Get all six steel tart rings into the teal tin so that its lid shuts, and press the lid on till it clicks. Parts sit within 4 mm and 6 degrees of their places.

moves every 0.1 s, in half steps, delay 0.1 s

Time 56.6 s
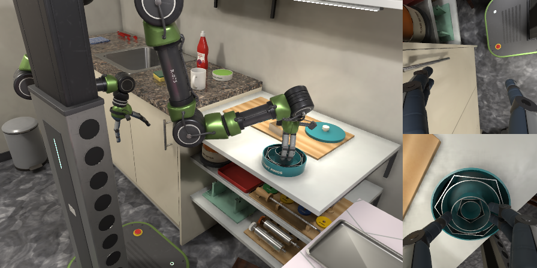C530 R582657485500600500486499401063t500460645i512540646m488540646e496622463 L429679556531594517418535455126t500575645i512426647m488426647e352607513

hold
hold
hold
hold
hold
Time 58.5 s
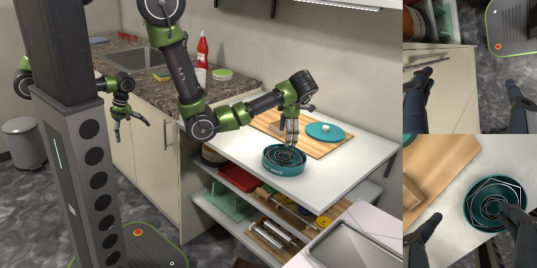C530 R585649502500600500507500400101t500440645i512559647m488559647e505620467 L429679556531594517418535455126t500575645i512426647m488426647e352607513

R527496655500448498500
R525498652502448498500
R522502637502452498500
R518508621502458500500
R513518591502468500500
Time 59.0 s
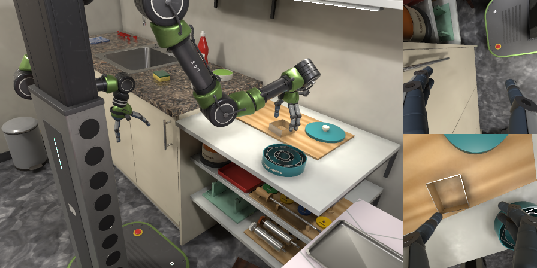C530 R590649530500600499539499408101t500440645i512559647m488559647e519613479 L429679556531594517418535455126t500575645i512426647m488426647e352607513

R509526564502478500500
R504522535
R501514516
hold
hold
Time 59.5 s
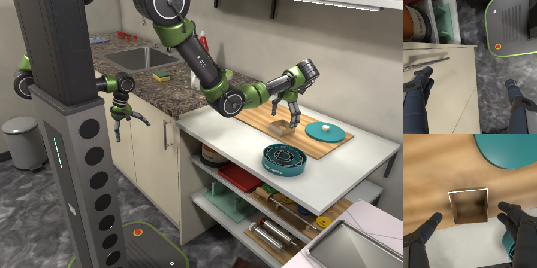C530 R592653541500600500550500413101t500440645i512559647m488559647e525608486 L429679556531594517418535455126t500575645i512426647m488426647e352607513

hold
R498498500
R498500500t500505500i500496500m500497500
R498506500t500506500i500495500m500496500
R498514500i500495500
R496522497t500506500i500495500m500496500
R496524497t500506500i500495500m500496500
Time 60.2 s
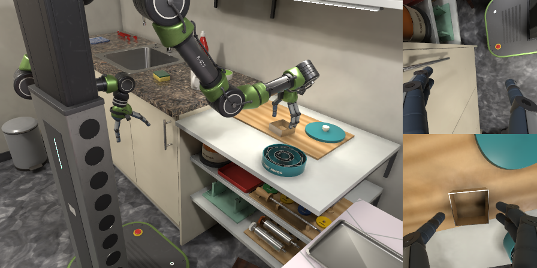C530 R592654541500600500550500413092t500446645i512554647m488555647e525608486 L429679556531594517418535455126t500575645i512426647m488426647e352607513

R498524498t500506500i500495500m500496500
R498518500t500506500i500495500m500496500
R498514500t500506500i500495500m500496500
R498510500t500506500i500495500m500496500
Rt500505500i500495500m500496500
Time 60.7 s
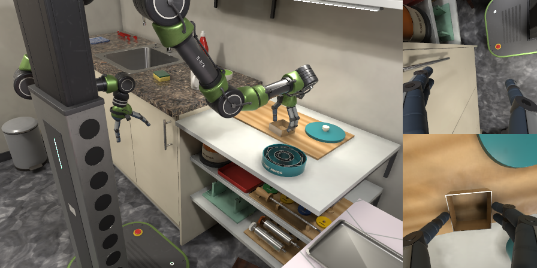C530 R592658541500600500550500413077t500454645i512547646m488550647e524608486 L429679556531594517418535455126t500575645i512426647m488426647e352607513

R498504500t500500501i500499500m500496500
Rt500499500m500496500
R498500498t500503500i500498500m500499500
Rt500509499i500495500m500497500
R500494498t500514499i500491500m500494500
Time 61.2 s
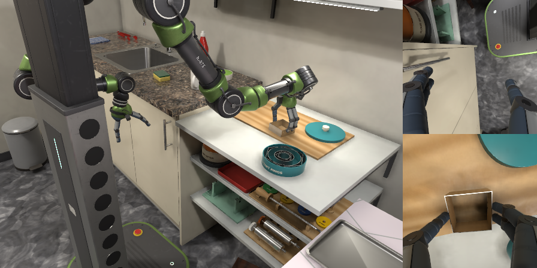C530 R592659541500600500550500413075t500454645i512547646m488547647e524608486 L429679556531594517418535455126t500575645i512426647m488426647e352607513

R500482500i500490500m500492500
R500470500t500512499i500489500m500491500
R498454500
R497444495
R495438483500504500500
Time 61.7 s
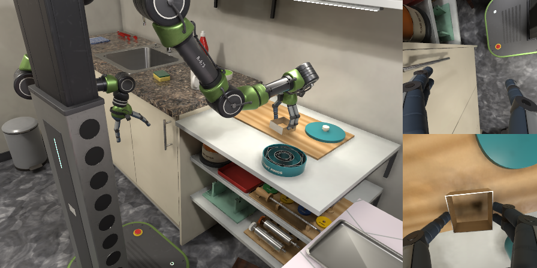C530 R592656541500600500550500413073t500457645i512547646m488547647e525608486 L429679556531594517418535455126t500575645i512426647m488426647e352607513

R490440462500512500500
R486452429500522500500
R479466397500532500500
R474482374500538500500
R471490361500542500500
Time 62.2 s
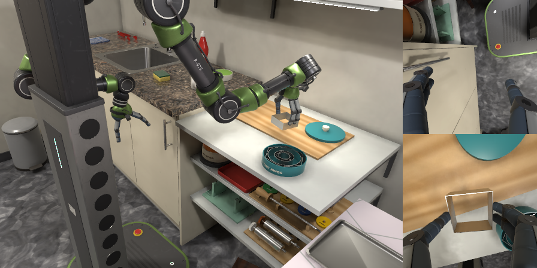C530 R590646531500600501540500408073t500457645i512547646m488547647e522611482 L429679556531594517418535455126t500575645i512426647m488426647e352607513

R470496355500544500500
R470498353498546500500
R470498355498546500500
R471500359498544502500
R472506374500540500500
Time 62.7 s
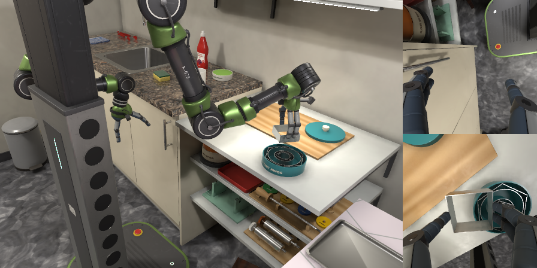C530 R585645503501600501512501401073t500457645i512547646m488547647e509618470 L429679556531594517418535455126t500575645i512426647m488426647e352607513

R476512390500534500500
R481522418498526500500
R487528443498516500500
R493524468
R496516485500504500500
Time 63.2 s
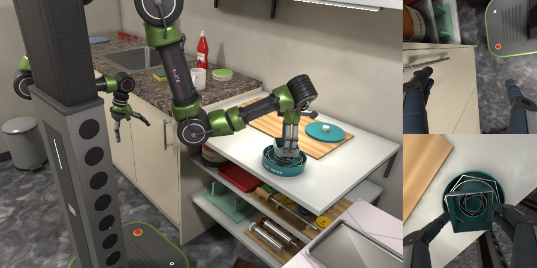C530 R582648486501600500493500400073t500457645i512547646m488547647e499621464 L429679556531594517418535455126t500575645i512426647m488426647e352607513

R497506493
R498500498
hold
hold
R498500502498500500500
R497504504
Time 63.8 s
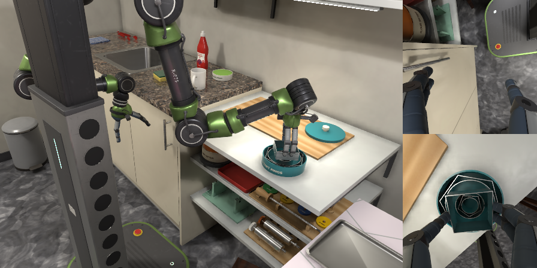C530 R582650484500600500492500400073t500457645i512547646m488547647e498622463 L429679556531594517418535455126t500575645i512426647m488426647e352607513

R497510504
R497516504
R498524502
R498534500
R498540500
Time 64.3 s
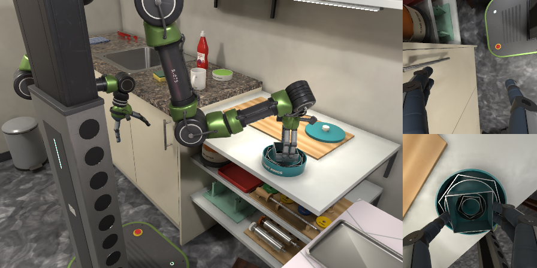C530 R581653485500600500492500400073t500457645i512547646m488547647e497622463 L429679556531594517418535455126t500575645i512426647m488426647e352607513

R498540500
R498534500
R498528500
hold
hold
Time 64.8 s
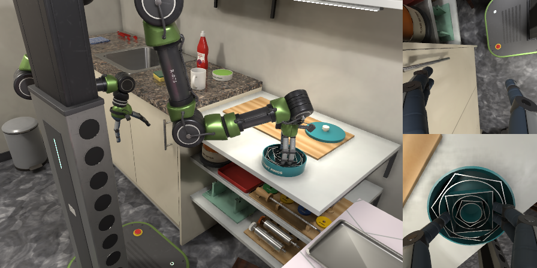C530 R581660485500600500492500400073t500457645i512547646m488547647e496622463 L429679556531594517418535455126t500575645i512426647m488426647e352607513

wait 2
R498500500t500509499i500492500m500493500
R498502500t500503500i500497500m500498500
Rt500499500i500501500m500501500
R498496500t500498500i500502500m500502500
R498482500t500497500i500503500m500504500
R498466500t500497500i500503500
R502448502500502500500t500497500i500503500m500504500
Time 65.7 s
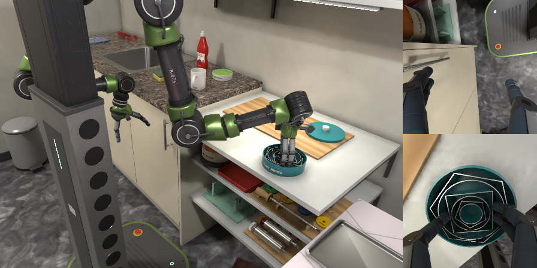C530 R581660485500600500492500400076t500455645i512549647m488548647e495622463 L429679556531594517418535455126t500575645i512426647m488426647e352607513

R509438510500504500500t500496500i500501500m500502500
R530440529500512500500t500496500i500499500m500498500
R554452552500522500500i500498500
R579468574500532500500t500499500
R597482589502538500500
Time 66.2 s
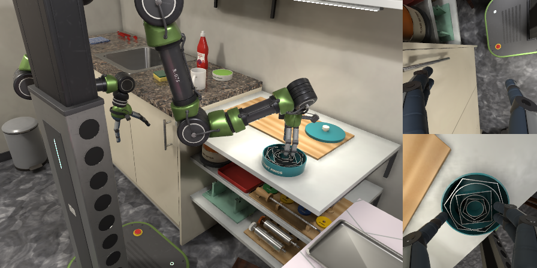C530 R585650488500600499487499401083t500450645i512550646m488550647e500621464 L429679556531594517418535455126t500575645i512426647m488426647e352607513

R605492599502542500500
R609494601502544500500
R610496604500544498500
R610496604500544498500
R610498606500544498500
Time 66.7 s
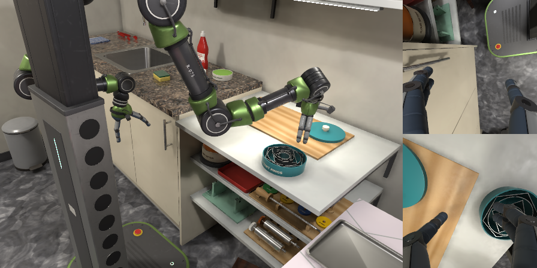C530 R604648506499600500461499408082t500450645i512549647m488549647e517615471 L429679556531594517418535455126t500575645i512426647m488426647e352607513

R610498606500544498500
R608498603500544498500
R605498601501544496500
R594502591501540496500
R582508579501534496500
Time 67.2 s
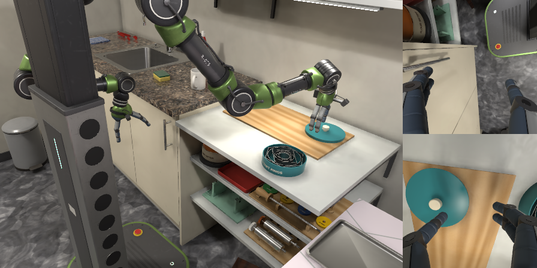C530 R623649524498600500439499421082t500450645i512549647m488549647e534602483 L429679556531594517418535455126t500575645i512426647m488426647e352607513

R561518559501526496500
R542526539500518498500
R523524522
R511514510
hold
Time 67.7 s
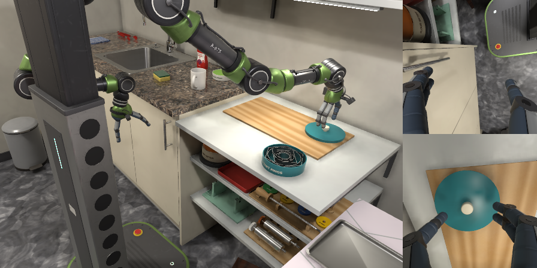C530 R637652537499600500424499435082t500450645i512549647m488549647e545589491 L429679556531594517418535455126t500575645i512426647m488426647e352607513

hold
hold
hold
R498504502t500505500i500496500m500496500
R497508506500500498500i500495500m500495500
R499512506t500505500i500495500
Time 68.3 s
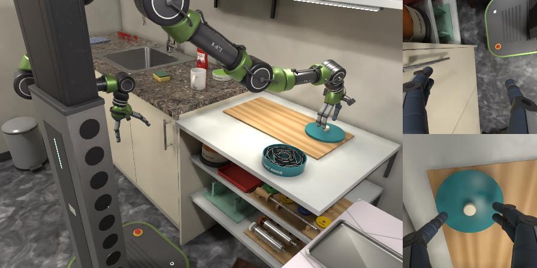C530 R638653538499600500424500435078t500452645i512548647m488548647e546588492 L429679556531594517418535455126t500575645i512426647m488426647e352607513

R497514506t500505500i500495500m500495500
R497514504t500505500i500495500m500495500
R498516502t500505500i500495500m500495500
R498514500t500505500i500495500m500495500
R498514500t500505500i500495500m500495500
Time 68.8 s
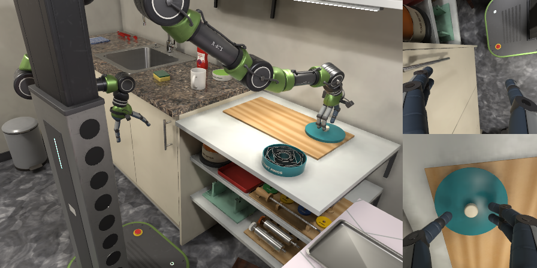C530 R638656539500600500424500435065t500459645i512541646m488541647e546587493 L429679556531594517418535455126t500575645i512426647m488426647e352607513

R498512500t500505500i500495500m500495500
R498510500t500505500i500495500m500495500
R496508499t500505500i500495500m500495500
R496508499t500505500i500495500m500495500
R498506500t500505500i500495500m500495500
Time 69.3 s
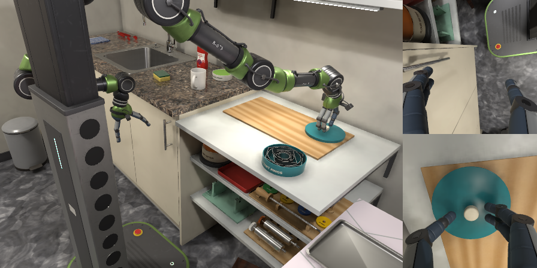C530 R638659539500600500424500435050t500467645i512534647m488534647e547586493 L429679556531594517418535455126t500575645i512426647m488426647e352607513

R498506500t500505500i500495500m500495500
R498504500t500505500i500495500m500495500
Rt500505500i500495500m500494500
R498502500t500505500i500495500m500494500
R498502500t500505500i500495500m500494500
